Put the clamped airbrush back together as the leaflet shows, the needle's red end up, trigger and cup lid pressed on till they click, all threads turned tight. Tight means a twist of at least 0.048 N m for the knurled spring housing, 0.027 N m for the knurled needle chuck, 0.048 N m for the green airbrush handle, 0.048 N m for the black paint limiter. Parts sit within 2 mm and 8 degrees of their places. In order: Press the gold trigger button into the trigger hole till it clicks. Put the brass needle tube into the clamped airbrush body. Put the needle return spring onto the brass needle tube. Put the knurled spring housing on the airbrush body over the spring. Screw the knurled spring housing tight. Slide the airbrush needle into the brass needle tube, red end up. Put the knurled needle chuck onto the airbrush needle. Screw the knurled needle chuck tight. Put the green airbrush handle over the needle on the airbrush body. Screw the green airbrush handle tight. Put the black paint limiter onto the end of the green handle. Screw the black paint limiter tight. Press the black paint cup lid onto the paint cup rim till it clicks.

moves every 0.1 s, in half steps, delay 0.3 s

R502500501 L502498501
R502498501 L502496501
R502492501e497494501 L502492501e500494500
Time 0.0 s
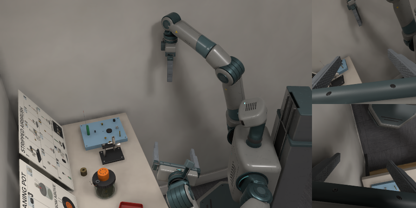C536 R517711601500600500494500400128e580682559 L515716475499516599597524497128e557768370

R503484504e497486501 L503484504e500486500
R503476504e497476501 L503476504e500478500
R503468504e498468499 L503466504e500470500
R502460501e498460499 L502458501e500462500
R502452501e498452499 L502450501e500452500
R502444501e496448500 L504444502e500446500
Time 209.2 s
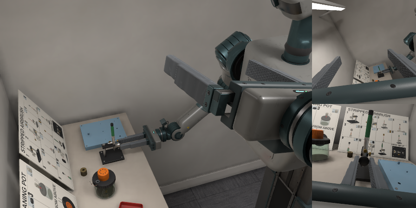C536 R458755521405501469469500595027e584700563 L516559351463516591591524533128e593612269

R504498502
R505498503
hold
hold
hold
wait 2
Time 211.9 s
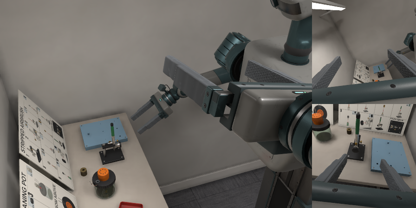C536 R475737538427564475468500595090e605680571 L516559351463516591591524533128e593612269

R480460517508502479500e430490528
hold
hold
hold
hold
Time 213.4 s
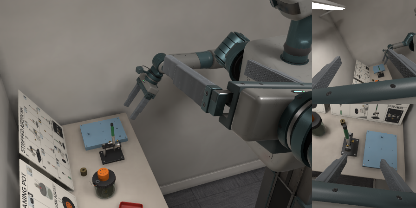C536 R468726543445581482469500595090e587678580 L516559351463516591591524533128e593612269

hold
hold
hold
hold
hold
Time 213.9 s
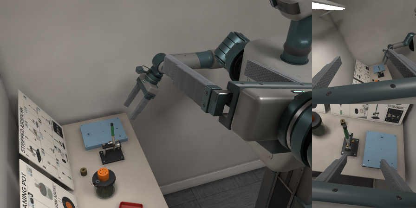C536 R468726543445581482469500595090e587678580 L516559351463516591591524533128e593612269

done
